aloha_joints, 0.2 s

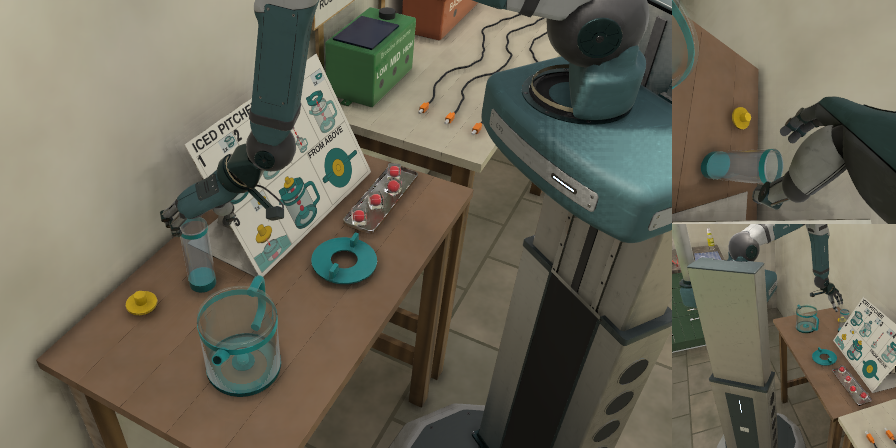R joints 37 67 104 -36 -38, 501 -347 182, -4 -43 -90, 99 -14 2, 72, tips 15 3 124, 21 90 125, 4 90 125. Torso joints 935. Base. Camera 679 581 974, -32 -68 -65, -90 43 0
[0.650, 1.169, 1.812, -0.627, -0.659, 0.75, 0.015, 0.003, 0.124, 0.021, 0.090, 0.125, 0.004, 0.090, 0.125, 0.935, 0.000, 0.000, 0.000]

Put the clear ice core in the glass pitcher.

[0.673, 1.193, 1.722, -0.549, -0.690, 0.75, 0.015, 0.003, 0.124, 0.021, 0.090, 0.125, 0.004, 0.090, 0.125, 0.935, 0.000, 0.000, 0.000]
